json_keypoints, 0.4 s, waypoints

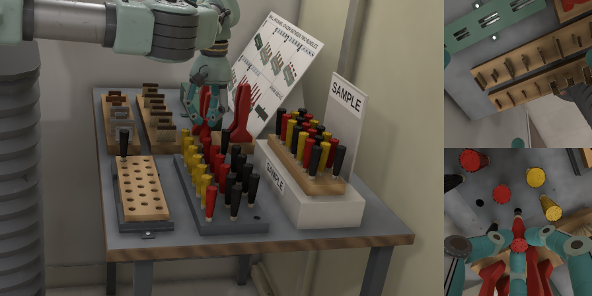R 573 -2 116, 0 0 -100, -42 91 0, 14, tips 0 -14 145, 14 8 146, -14 8 145. L 566 268 248, 0 0 -100, 0 -100 0, 142, tips 0 82 147, 71 -41 147, -71 -41 147. Base. Camera 188 -1100 557, 33 85 -40, 94 -32 10
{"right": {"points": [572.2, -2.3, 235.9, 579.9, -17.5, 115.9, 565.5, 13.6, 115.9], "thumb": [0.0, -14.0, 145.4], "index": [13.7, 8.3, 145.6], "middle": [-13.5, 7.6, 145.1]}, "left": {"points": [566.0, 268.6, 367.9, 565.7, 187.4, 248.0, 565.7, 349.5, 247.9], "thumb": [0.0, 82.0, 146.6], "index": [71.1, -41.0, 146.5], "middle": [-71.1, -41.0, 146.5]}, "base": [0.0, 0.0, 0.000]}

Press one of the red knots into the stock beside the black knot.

{"right": {"points": [548.7, -3.9, 317.4, 553.4, -13.0, 197.4, 544.7, 6.0, 197.5], "thumb": [0.0, 1.2, 137.2], "index": [-5.9, -4.2, 132.3], "middle": [5.9, -3.0, 132.9]}, "left": {"points": [565.9, 268.3, 368.1, 565.8, 187.2, 248.1, 565.7, 349.3, 248.1]}, "base": [0.0, 0.2, 0.001]}
